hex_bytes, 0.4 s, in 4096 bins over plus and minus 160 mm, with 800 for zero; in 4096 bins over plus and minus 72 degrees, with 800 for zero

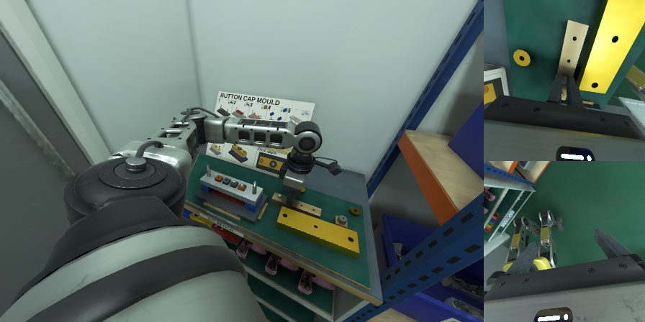R 294 198 -257, 0 100 0, 53 0 -85, 110. L 151 380 339, 0 100 0, -47 0 -88, 10. Base. Head 58 35. Camera 1251, 0 58 82, 100 0 0

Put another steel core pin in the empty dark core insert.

8008008008008008000007F58066D9800800800FF7800800800800800
